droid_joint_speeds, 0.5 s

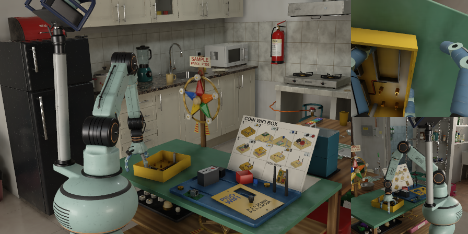R joints -32 42 117 -14 19 -31, 355 225 25, 0 -4 -100, 24 97 -3, 126, tips 0 -69 146, 56 33 147, -67 41 143. Torso joints 313. Base. Camera -844 -1268 804, 68 69 -26, 70 -71 -5

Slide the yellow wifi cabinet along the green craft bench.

[-0.01, -0.02, 0.00, -0.01, 0.01, 0.01, 0.75, 0.000, 0.063, -0.003, -0.068, -0.039, -0.007, 0.094, -0.035, 0.003, 0.000, 0.001, 0.000, -0.002]
